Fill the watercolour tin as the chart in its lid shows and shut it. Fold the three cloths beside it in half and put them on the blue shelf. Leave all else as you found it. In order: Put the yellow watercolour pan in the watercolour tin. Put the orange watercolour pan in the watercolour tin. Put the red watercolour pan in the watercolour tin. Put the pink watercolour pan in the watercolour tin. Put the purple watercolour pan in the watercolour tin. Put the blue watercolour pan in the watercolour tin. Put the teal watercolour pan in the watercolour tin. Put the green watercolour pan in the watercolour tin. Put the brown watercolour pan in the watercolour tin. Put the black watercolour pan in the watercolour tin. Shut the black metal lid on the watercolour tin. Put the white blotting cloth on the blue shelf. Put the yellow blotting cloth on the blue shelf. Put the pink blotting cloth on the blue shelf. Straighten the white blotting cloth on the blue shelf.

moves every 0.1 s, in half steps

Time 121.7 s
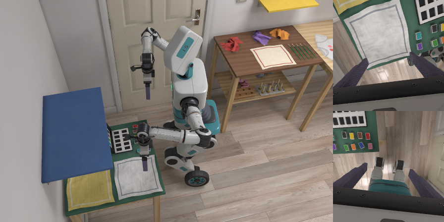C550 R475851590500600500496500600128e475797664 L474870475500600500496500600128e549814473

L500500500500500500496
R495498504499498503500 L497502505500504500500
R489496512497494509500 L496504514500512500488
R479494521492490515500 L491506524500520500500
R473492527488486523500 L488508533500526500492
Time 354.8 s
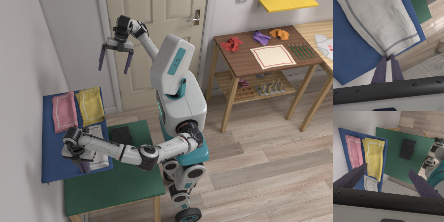C550 R431774552471590467590537522128e461762630 L411809422500600500599500485014e482762412

L500496500
L500488500
L500480500
L500476500500500500503
L500474500
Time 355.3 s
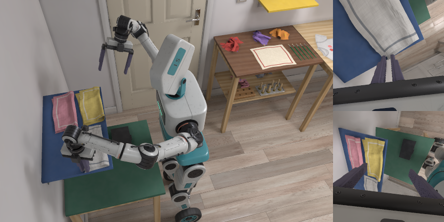C550 R431774552471590467590537522128e461762630 L411805422500600500599500485014e482761413

L501474502500498500506
L505472503499498503500
L514468506499498504510
L526462509498494507500e535476485
L535456512497492511511e546472479
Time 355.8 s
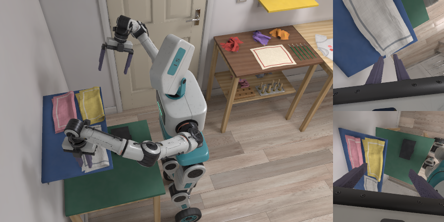C550 R431774552471590467590537522128e461762630 L414796423497600499599503488030e485757413

L541456516500490513500e550478473
L544458520500490513520
L551464530504488513500
L560470537507486515519
L565470540509486514500
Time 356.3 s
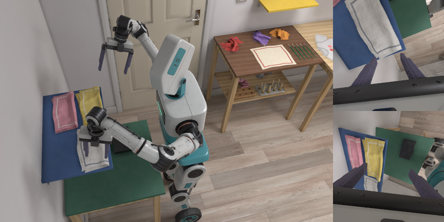C550 R431774552471590466590537522128e461763630 L428786430483599499599517499080e501753404

L566470542509486516520e562496472
L566472542509486516500e562494478
L565472540509486514519e557498482
L565472540509486514500e550500484
L563472539509486514510e546500487
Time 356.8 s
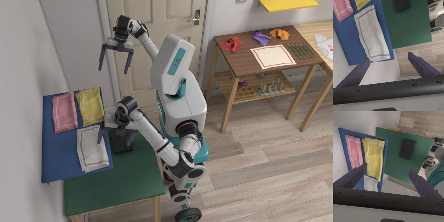C550 R431774552471590466590537522128e461762630 L446778441467594503594532514118e517753398

L550476532508488512500e537500492
L536484522507492508500e526500496
L518492511
hold
hold
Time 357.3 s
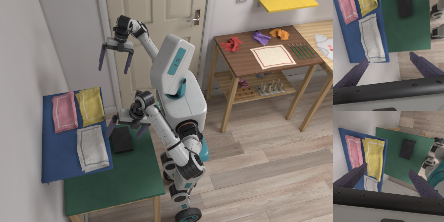C550 R431774552471590467590537522128e461762630 L454774446460592505590538522128e524753397

hold
hold
hold
hold
hold
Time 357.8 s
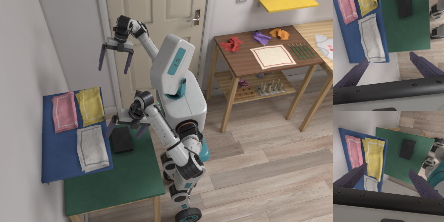C550 R431774552471590467590537522128e461762630 L454774446461592505590537522128e523753397

hold
hold
hold
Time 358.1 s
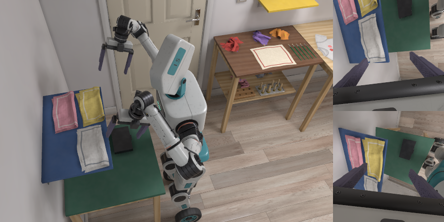C550 R431774552471590467590537522128e461762630 L454774446461592505590537522128e523753397

hold
hold
hold
hold
hold
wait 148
done
